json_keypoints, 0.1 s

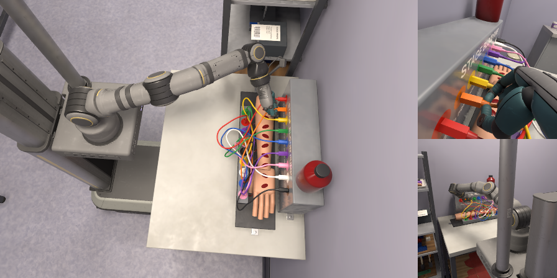R 673 81 974, 54 -8 -84, -9 -100 4, 0, tips 12 33 90, 16 46 91, 5 38 53. Base. Camera 482 -388 1901, -3 35 -94, 100 8 -1
{"arm": {"points": [608.3, 90.4, 1074.0, 674.3, 90.6, 973.3, 672.4, 70.7, 974.0], "thumb": [11.9, 32.9, 89.9], "index": [15.6, 46.0, 91.2], "middle": [5.0, 37.6, 53.1]}, "base": [0.0, 0.0, 0.000]}

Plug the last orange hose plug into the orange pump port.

{"arm": {"points": [619.0, 95.1, 1073.6, 685.3, 95.8, 973.1, 683.6, 75.9, 973.8], "thumb": [18.5, 55.5, 72.1], "index": [21.2, 23.6, 72.3], "middle": [5.0, 37.2, 53.3]}, "base": [0.1, -0.1, 0.000]}
